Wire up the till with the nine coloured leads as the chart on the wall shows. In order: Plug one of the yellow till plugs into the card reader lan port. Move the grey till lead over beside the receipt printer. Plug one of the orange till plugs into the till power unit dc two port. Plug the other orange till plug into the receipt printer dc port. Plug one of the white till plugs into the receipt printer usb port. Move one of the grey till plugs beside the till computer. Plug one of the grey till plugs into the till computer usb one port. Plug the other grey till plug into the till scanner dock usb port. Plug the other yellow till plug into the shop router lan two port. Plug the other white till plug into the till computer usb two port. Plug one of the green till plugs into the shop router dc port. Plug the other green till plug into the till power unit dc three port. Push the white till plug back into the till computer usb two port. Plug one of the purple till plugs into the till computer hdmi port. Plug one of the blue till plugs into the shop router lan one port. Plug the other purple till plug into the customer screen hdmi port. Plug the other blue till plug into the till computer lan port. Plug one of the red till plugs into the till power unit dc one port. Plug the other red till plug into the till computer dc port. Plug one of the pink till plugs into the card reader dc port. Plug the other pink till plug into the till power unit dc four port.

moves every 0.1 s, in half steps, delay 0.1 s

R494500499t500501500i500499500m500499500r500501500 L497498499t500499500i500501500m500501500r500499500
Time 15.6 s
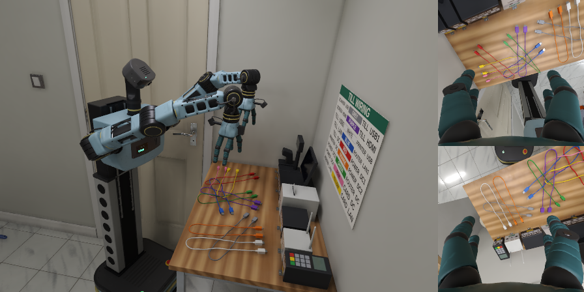C525 R518614477500600500546500589112t519434631i519566631m481566631r481434631e446587481 L538609544500600500453500411112t519566631i519434631m481434631r481566631e491574602

Rt500512500i500488500m500488500r500512500 Lt500488500i500512500m500512500r500488500
hold
Rt500511499i500489499m500489499r500511499 Lt500489500i500511500m500511500r500489500
R493500500t500511499i500490499m500490499r500510499 Lt500489500i500511500m500511500r500489500
Rt500512500i500489500m500489500r500511500 Lt500489500i500511500m500511500r500489500
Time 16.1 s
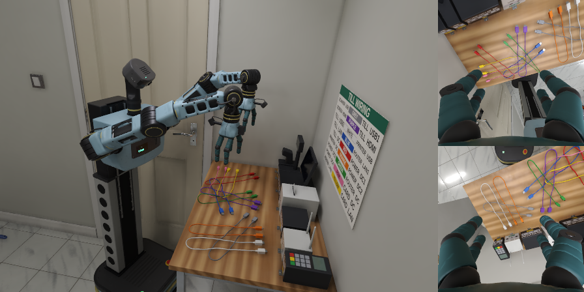C525 R518614477500600500546500589086t519450631i519552631m481552631r481448631e446588481 L538609544500600500453500411087t519551631i519448631m481448631r481552631e491574602

Rt500513500i500488500m500488500r500512500 Lt500489500i500511500m500511500r500489500
Rt500513500i500488500m500488500r500512500 Lt500489500i500511500m500511500r500489500
Rt500512500i500488500m500488500r500512500 Lt500489500i500511500m500511500r500489500
Rt500512500i500488500m500488500r500512500 Lt500489500i500511500m500511500r500489500
Rt500511500i500488500m500488500r500512500 Lt500488500i500511500m500511500r500488500
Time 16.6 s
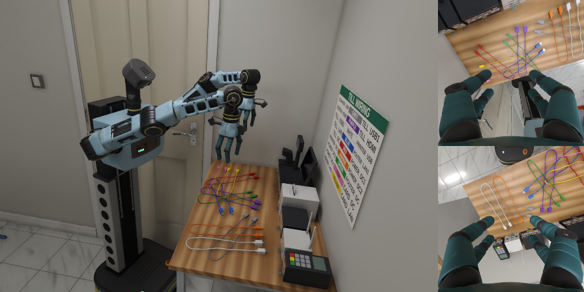C525 R518614477500600500546500589049t519469631i519534631m481534631r481466631e446588481 L538609544500600500453500411053t519533631i519464632m481464632r481536632e491574602

Rt500505500i500489500m500489500r500511500 L494498499t500493500i500512500m500512500r500488500
Rt500504500i500495500m500495500r500505500 L492498498t500494499i500505499m500505499r500494499
Rt500501500 Li500506499m500506499r500494499
Rt500506499i500492498m500492498r500508498 Lt500496499i500505499m500505499r500495499
Rt500501500i500499500m500499500r500501500 Lt500491497i500514496m500514496r500486496
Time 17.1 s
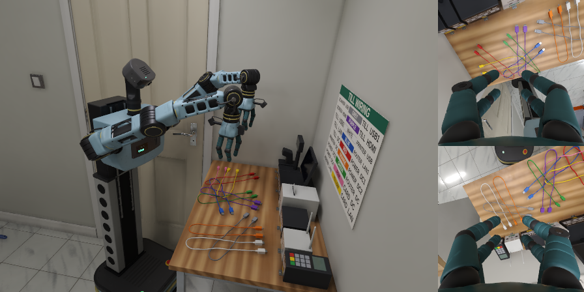C525 R518614477500600500546500589031t519477631i519525631m481525631r481475631e446588481 L537608544500600500453500411032t519524631i519475631m481475631r481524631e491574602

Rt500505499i500491498m500491498r500509498 Lt500497500i500505499m500505499r500495499
Rt500498501i500501501m500501501r500499501 Lt500502501i500498501m500498501r500502501
hold
R494498499i500503501m500503501r500497501e499500498 L497496499
R494490499t500499500e501490497 L497488499e501490494
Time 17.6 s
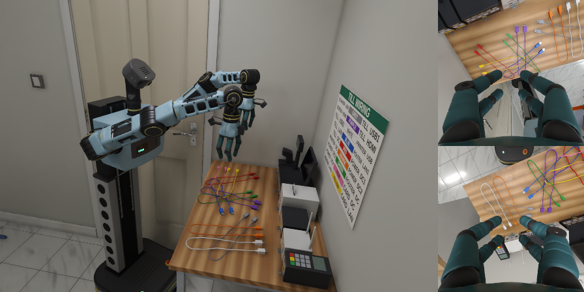C525 R518614477500600500546500589029t519477631i519522631m481522631r481478631e446588481 L537608544500600500453500411029t519522631i519477631m481477631r481522631e491574602

R494476499e502478499 L497476499e501478494
R493462500e502466499 L494460499e502464496
R493448500e506462508 L494446499e501452494
R493436500e515468521 L494434499e502446492
R494432499e516466523 L497430499e500442490
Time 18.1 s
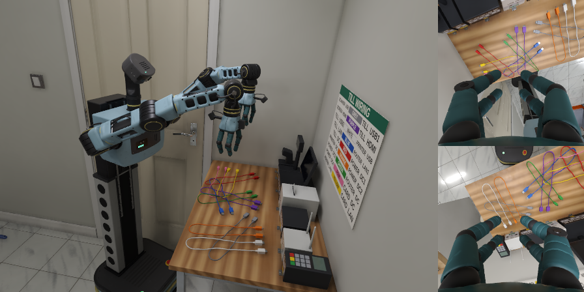C525 R518606477500600500546500589029t519477631i519523631m481523631r481477631e447581482 L537600544500600500453500411030t519523631i519477631m481477631r481523631e491566602

R494434499e511458516 L497432499e502442492
R494440499e503448505 L497438499e501442494
R494440499e501444502 L496438498e501442494
R493440500e500442500 L494440499e501442494
R493438500e500444500 L496438501e501442494
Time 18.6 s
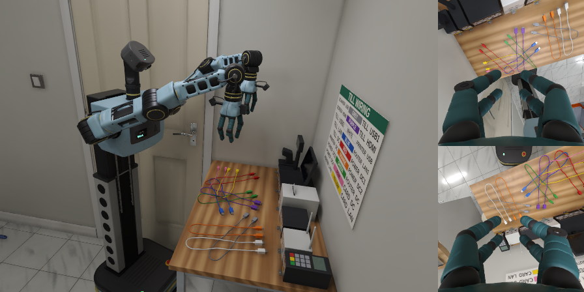C525 R518593477500600500546500589030t519477631i519523631m481523631r481477631e448570484 L537587544500600500453500411030t519523631i519477631m481477631r481523631e491554601

R493440500e501442497 L496440501e501442494
R494440499e501442497 L497438499e501442494
R494442499e501442497 L497438499e501442494
R494440499e502444499 L496438498e503442493
R494442499e501442497 L496440498e501442494
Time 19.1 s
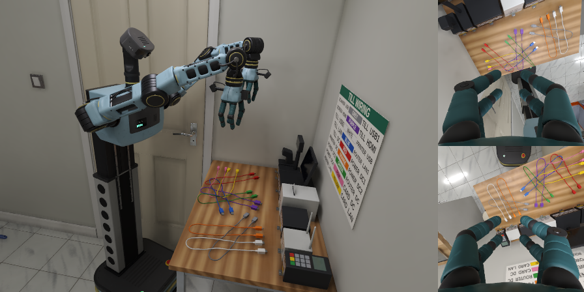C525 R518579477500600500546500589030t519477631i519523631m481523631r481477631e448558484 L538573544500600500453500411030t519523631i519477631m481477631r481523631e491541602

R493440500e501442497 L494440499e502442496
R492446498e495434489 L496444501e503444498
R492454498e487424475 L496454501e503448501
R492470498e488442476 L497468499e503462498
Re493468486 L496482498
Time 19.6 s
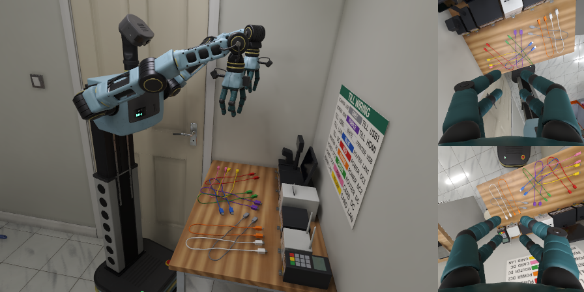C525 R518570477500600500546500589030t519477631i519523631m481523631r481477631e446544481 L538564544500600500454500411030t519523631i519477631m481477631r481523631e491530602

hold
R494498499
hold
hold
hold
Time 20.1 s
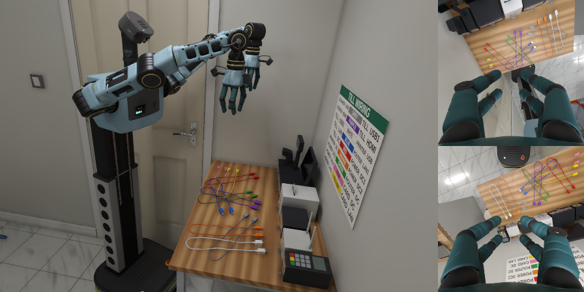C525 R518569477500600500546500589030t519477631i519523631m481523631r481477631e446543481 L538563544500600500453500411030t519523631i519477631m481477631r481523631e491529602

hold
R492502498
R492518498501500504500
R490544500500498510500
R487580502499494520500
R482614505499492527500
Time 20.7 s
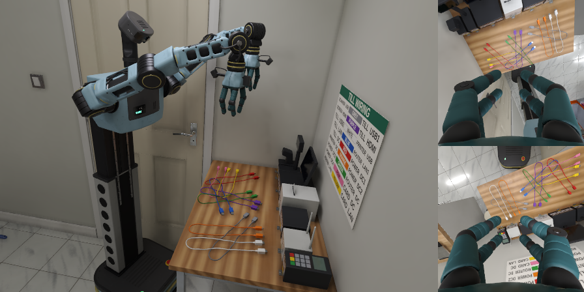C525 R517573477496600500546502589030t519477631i519523631m481523631r481477631e447544480 L537563544500600500453500411030t519523631i519477631m481477631r481523631e491529602

R474646511501488536500e525564480
R463674521500484542500e528580478
R448694531500476546500e528596478
R433708544500470546500e525608476
R416714561502464545500e517624476
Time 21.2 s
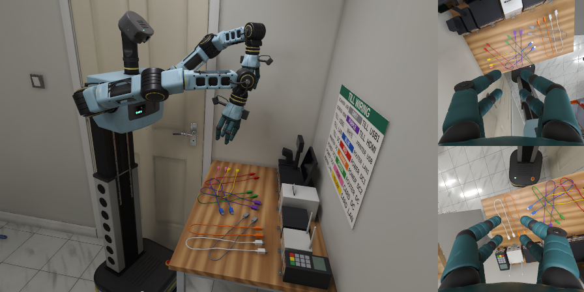C525 R511607481469595498534513593030t519477631i519523631m481523631r481477631e452559475 L538563544500600500453500411030t519523631i519477631m481477631r481523631e491529602

R403714577506460540500e511640480 Le503500493
R390704591511456534500e497650482
R383688605517454525500e485658489
R380668618524456513500e470664492
R382644628528462502500e451666500
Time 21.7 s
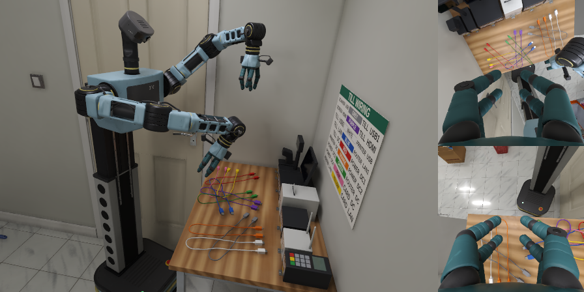C525 R490649498447584490500512599030t519477631i519523631m481523631r481477631e451590471 L538563544500600500453500411030t519523631i519477631m481477631r481523631e491529602

R390616630534470489500e433666505
R401590624537484479500e416660512
R417566611537498472500e398652517
R433546593533514467500e383642525
R446530566529530465500e371628531
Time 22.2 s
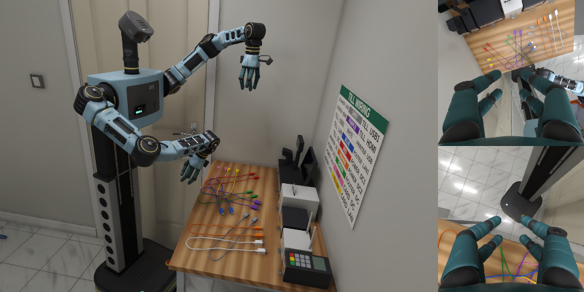C525 R470671524457590502484490598030t519477631i519523631m481523631r481477631e434622473 L537563544500600500453500411030t519523631i519477631m481477631r481523631e491528602

R457518537522542465500e361610535
R465514502514554468500e354592538
R465512471505562472500e352572542
R462514441495566479500e352554542
R454516420487568485500e359536542
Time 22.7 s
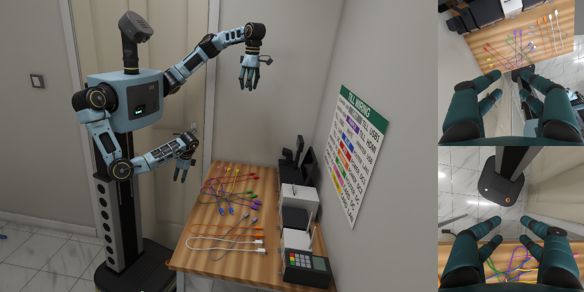C525 R463675529484596524513478597030t519477631i519523631m481523631r481477631e404641480 L537563544500600500453500411030t519523631i519477631m481477631r481523631e491529602

R447516406480566489500e366522539
R438516397475562493500e377510537
R433512396473556497500e389500533
R430508403473550499500e405494527
R434504415475542503500e421490523
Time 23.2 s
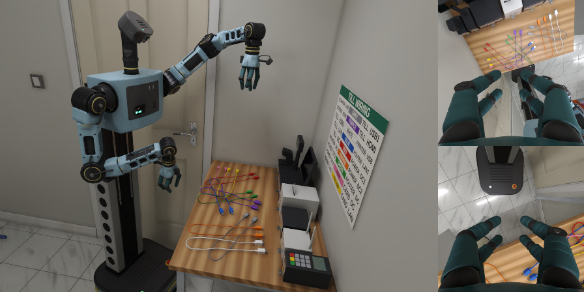C525 R453678509500599515554487583030t519477631i519523631m481523631r481477631e378644488 L537563544500600500453500411030t519523631i519477631m481477631r481523631e491529602

R441502429476532504500e438488519
R452500445481524504500e456490514
R468500464485516503500e472492509
R482500481
hold
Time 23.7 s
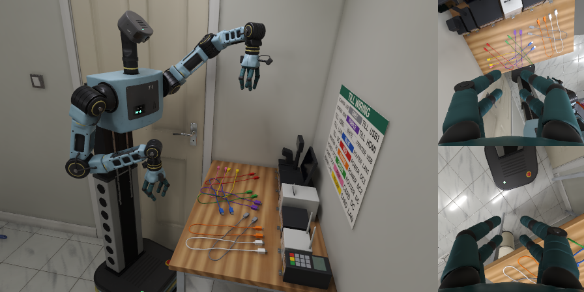C525 R442678496500600501570499571030t519477631i519523631m481523631r481477631e368642491 L537563544500600500453500411030t519523631i519477631m481477631r481523631e491529602

hold
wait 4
R497498502
hold
hold
hold
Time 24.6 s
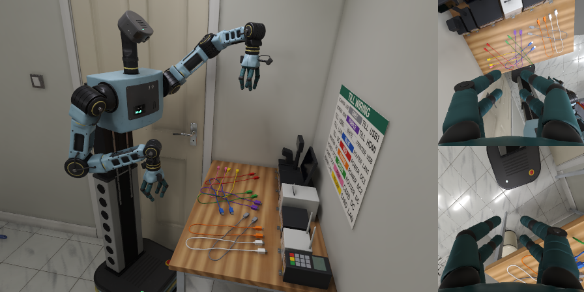C525 R442678495500600500570500571030t519477631i519523631m481523631r481477631e368642491 L537563544500600500453500411030t519523631i519477631m481477631r481523631e491529602

R497500499 L496500498
L494516477496504501500
L483548434488512504500
L464590374475524510500e539542465
L431628316460532520500e553568451
L389650277445536533500e564592441
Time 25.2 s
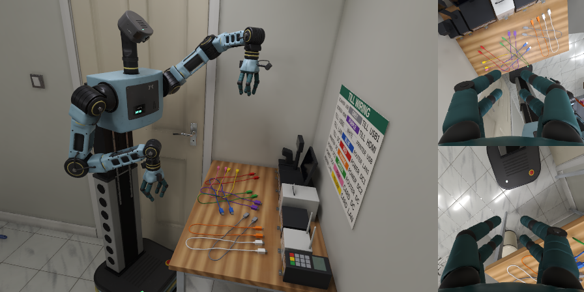C525 R442678495500600500570500571030t519477631i519523631m481523631r481477631e368642491 L534572532496600492447492416030t519523631i519477631m481477631r481523631e496534597

L345648262433532544500e563608440
L314620274426524554500e557620446
L305580307426514558500e547624455
L324540352435506557500e533610467
L364512399448500548500e522590480
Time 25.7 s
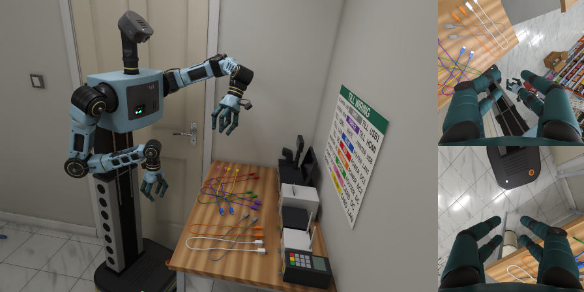C525 R442678495500600500570500571030t519477631i519523631m481523631r481477631e368642491 L502598486462581456444441442030t519523631i519477631m481477631r481523631e506556585

L416500442467498533500e513562491
L456496472481498518500
hold
L493498497
hold
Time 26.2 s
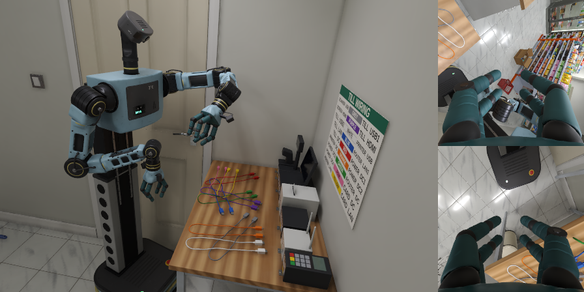C525 R442678495500600500570500571030t519477631i519523631m481523631r481477631e368642491 L488598475449563442456423454030t519523631i519477631m481477631r481523631e508563583

hold
hold
hold
L499500503
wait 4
L491498497497500502500
L479496488492498510500
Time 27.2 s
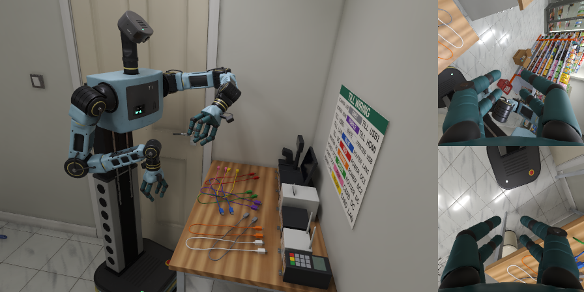C525 R442678495500600500570500571030t519477631i519523631m481523631r481477631e368642491 L488598475449563441457422455030t519523631i519477631m481477631r481523631e508564584

L463492475486496519500
L447486462479492529500
L434476451472488541500
Re503500501 L427464444467480554500e502584489
L429448442463474567500e498604490
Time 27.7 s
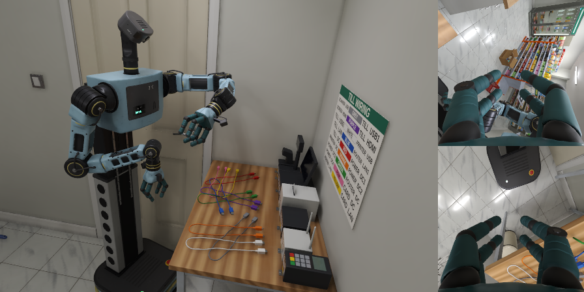C525 R442678495500600500570500571030t519477631i519523631m481523631r481477631e368642491 L477594467441541431478409465030t519523631i519477631m481477631r481523631e509572581

L442432445461466578500e490620490
L465418453461458591500e481630494
L499412464462450604500
L544418482466440616500
L592438502472432624500
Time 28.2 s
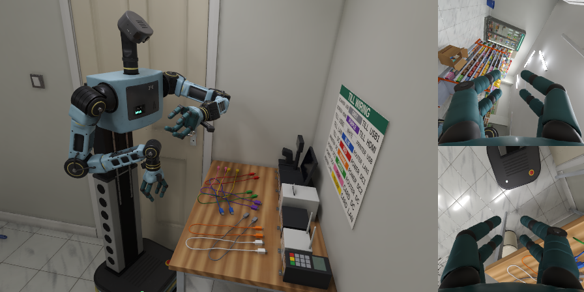C525 R442678495500600500570500571030t519477631i519523631m481523631r481477631e368642491 L472577456457486411545411492030t519523631i519477631m481477631r481523631e505597581

L636472528480424633500
L671522557489418639500
L690580588499414642500e383650538
L688638620507412644500e363640541
L667690650516412642500e347626543
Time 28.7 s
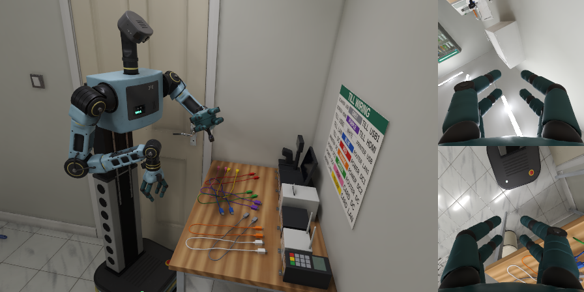C525 R442678495500600500570500571030t519477631i519523631m481523631r481477631e368642491 L506582468534476409591484538030t519523631i519477631m481477631r481523631e487626588

L630730677525414638500e338604544
L582756699533418633500e331584544
L530766715541424625500e330562542
L479760726546430619500e330542540
L435742730547438613500e336522538
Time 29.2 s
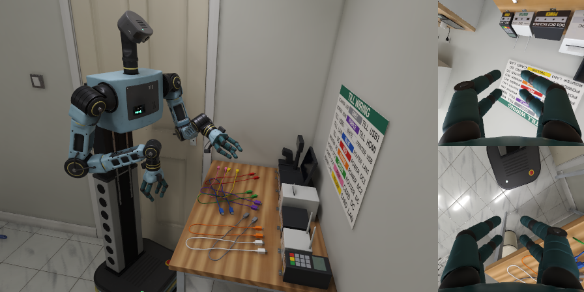C525 R442678495500600500570500571030t519477631i519523631m481523631r481477631e368642491 L524633508568546443544536582030t519523631i519477631m481477631r481523631e455643599

L397714727548446608500e346504534
L370678716547454599500e361490531
L356642700545460590500e377482527
L356606678541466581500e394476522
L363576653536472570500e412474520
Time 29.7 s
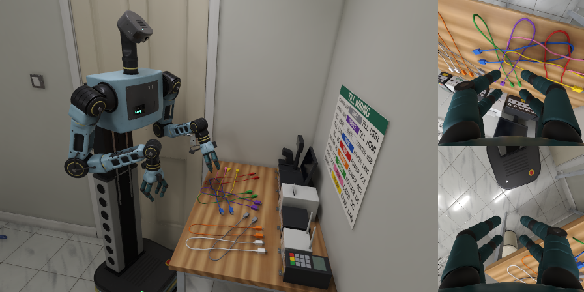C525 R442678495500600500570500571030t519477631i519523631m481523631r481477631e368642491 L499670551531593482494521598030t519523631i519477631m481477631r481523631e426641607

L380550625530478557500e430474515
L402532597525484546500e448478512
L429518569518488534500e466484507
L457510540e482492503
L479504519
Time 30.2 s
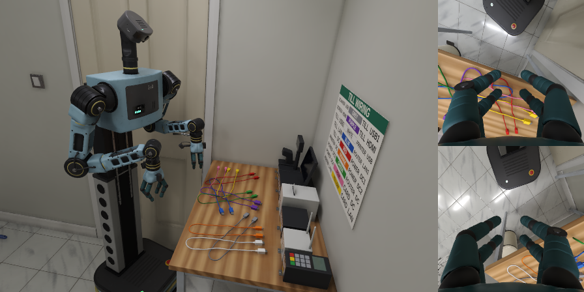C525 R442678495500600500570500571030t519477631i519523631m481523631r481477631e368642491 L480678571502600499479502598030t519523631i519477631m481477631r481523631e414637610

L493500507503498505500
hold
hold
L500500500500500500500
hold
B501499504
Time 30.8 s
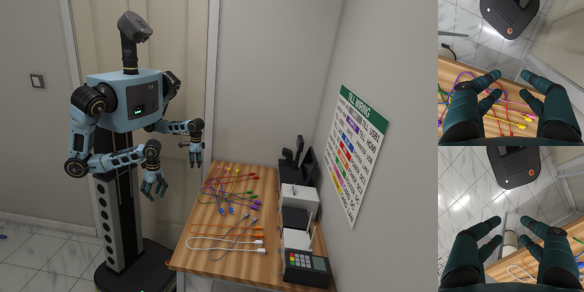C525 R442678495500600500570500571030t519477631i519523631m481523631r481477631e368642491 L479678572500600500478500598030t519523631i519477631m481477631r481523631e414637610

B503498512
B506497522
B508495531
B511494539
B513492547
